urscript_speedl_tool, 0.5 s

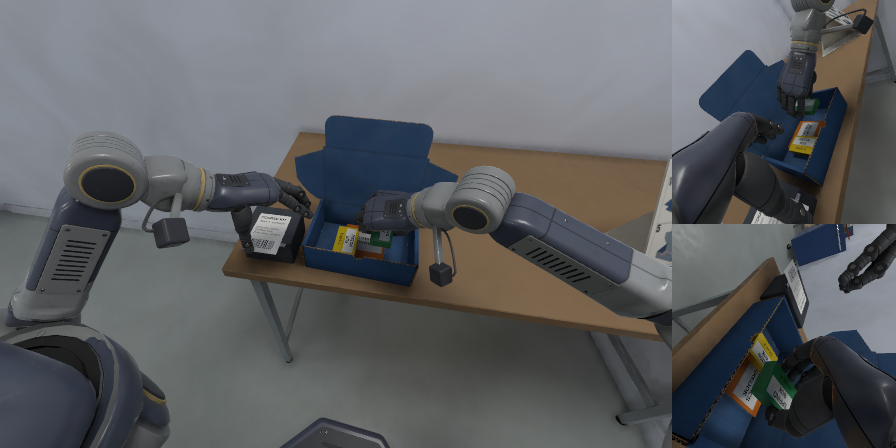R 98 404 379, 12 85 51, -97 0 22, 40, tips 15 18 124, 21 73 125, 4 73 125, -13 66 121, -28 69 109. L -100 331 313, 22 97 14, -82 26 -50, 96, tips 15 12 123, 21 -105 124, 4 -107 126, -13 -107 122, -28 -104 103. Base. Head 13 45. Camera 1307, 0 71 70, 100 0 0

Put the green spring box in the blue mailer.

speedl(in_tool([0.048, 0.000, 0.132, 0.01, 0.15, -0.01]), a=5) # right
rq_move(188) # right
set_thumb([-0.001, -0.007, 0.003]) # right
set_index([0.000, 0.006, 0.002]) # right
set_middle([0.000, 0.000, 0.000]) # right
set_ring([0.000, 0.000, 0.000]) # right
set_little([0.000, 0.000, 0.000]) # right
speedl(in_tool([0.000, 0.000, 0.000, 0.00, 0.00, 0.00]), a=5) # left
rq_move(0) # left
set_thumb([0.000, 0.000, 0.000]) # left
set_index([0.000, 0.000, 0.000]) # left
set_middle([0.000, 0.000, 0.000]) # left
set_ring([0.000, 0.000, 0.000]) # left
set_little([0.000, 0.000, 0.000]) # left
set_base([0.000, 0.000, 0.000])
set_head([0.00, 0.00])
